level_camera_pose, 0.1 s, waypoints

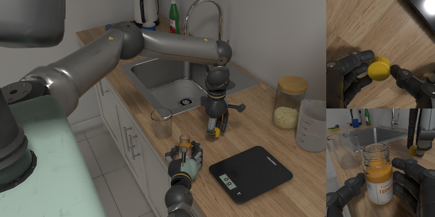R 25 741 772, 13 15 98, 99 0 -13, 40, tips 0 -32 145, 23 26 147, 0 26 147, -23 25 147. L 136 731 856, 0 100 0, -44 0 -90, 33, tips 0 23 144, 23 -19 145, 0 -27 147, -23 -20 145. Camera 790, -4 59 81, 100 7 0
R506685443513515598599500487040t500500500i500500500m500500500r500500500 L534683464500600500456500410033t500500500i500500500m500500500r500500500

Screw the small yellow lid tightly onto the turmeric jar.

R506685443514515598599500486021t500526492i500489497m500489497r500490497 L531666462500600500449500414018t500491498i500501500m500511497r500506499
